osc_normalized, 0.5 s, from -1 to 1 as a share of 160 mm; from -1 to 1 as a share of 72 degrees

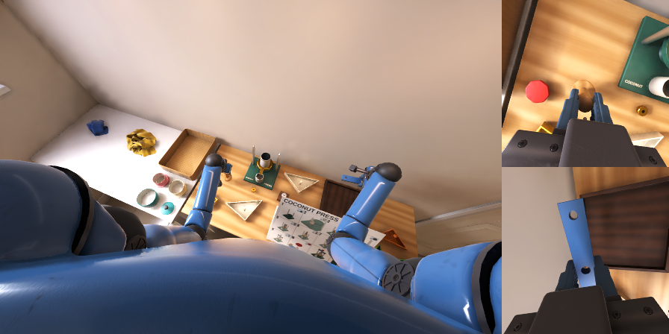R 521 -473 220, 31 -18 -94, -93 14 -33, 28. L 522 220 131, 33 -2 -95, -7 -100 0, 22. Base. Camera 96 10 962, 49 8 -87, 15 -99 0

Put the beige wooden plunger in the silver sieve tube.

[0.000, 0.000, 0.000, 0.000, 0.000, 0.000, 0.58, 0.180, -0.473, 0.476, -0.001, -0.020, -0.073, 0.68, 0.000, 0.000, 0.000]
